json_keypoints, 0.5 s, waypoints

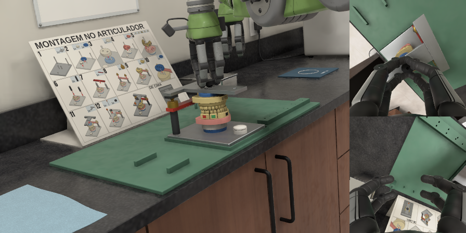R 587 -238 146, 0 0 -100, -53 85 0, 51, tips 19 -34 133, 18 33 133, -18 34 133, -18 -33 133. L 464 30 138, 0 0 -100, 82 -57 0, 0, tips 20 -1 143, 18 -6 146, -18 -2 144, -18 4 146. Base. Camera -194 808 327, 69 -68 -25, -72 -68 -13
{"right": {"points": [587.2, -237.7, 265.5, 605.8, -268.1, 145.6, 568.7, -208.0, 145.4], "thumb": [18.6, -33.5, 132.9], "index": [18.4, 33.1, 132.6], "middle": [-18.4, 33.9, 132.7], "ring": [-18.4, -33.4, 132.6]}, "left": {"points": [464.5, 30.2, 258.3, 472.3, 24.6, 138.3, 455.9, 36.1, 138.4], "thumb": [20.1, -0.6, 143.3], "index": [18.4, -6.2, 146.2], "middle": [-18.4, -2.2, 144.2], "ring": [-18.4, 4.1, 146.2]}, "base": [0.0, 0.0, 0.000]}

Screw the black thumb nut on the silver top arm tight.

{"right": {"points": [587.2, -237.7, 265.6, 605.7, -267.9, 145.7, 568.7, -208.1, 145.5], "index": [18.4, 33.0, 131.8], "middle": [-18.4, 33.8, 132.8], "ring": [-18.4, -32.6, 132.0]}, "left": {"points": [464.3, 29.6, 258.8, 462.9, 20.4, 138.8, 465.4, 40.3, 138.9], "thumb": [17.9, -17.7, 131.9], "index": [18.4, 26.7, 123.8], "middle": [-18.4, 25.8, 125.5], "ring": [-18.4, -28.3, 124.1]}}
